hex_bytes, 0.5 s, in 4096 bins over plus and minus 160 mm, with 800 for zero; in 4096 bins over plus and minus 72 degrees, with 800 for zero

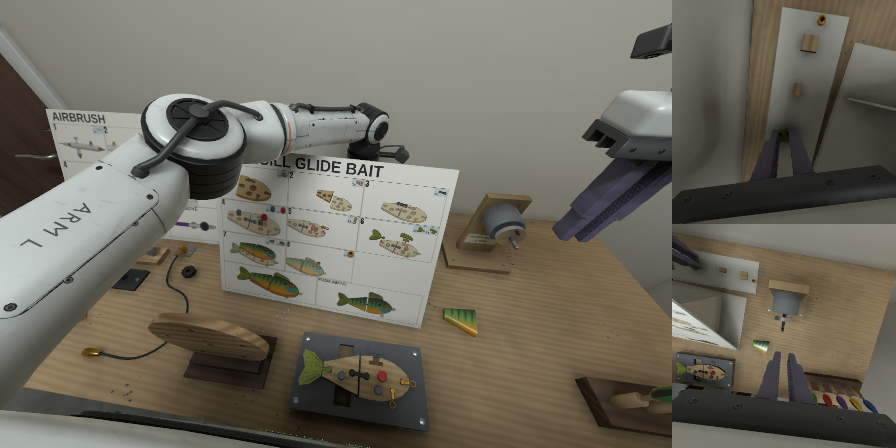R 333 230 211, 0 100 0, 99 0 -12, 13. L 47 432 448, -6 100 6, 17 7 -98, 18. Base. Head 7 46. Camera 458, 0 72 69, 100 0 0

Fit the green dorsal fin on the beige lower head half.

800800800800800800E5D7E67E259E80280380EE00800800800800800
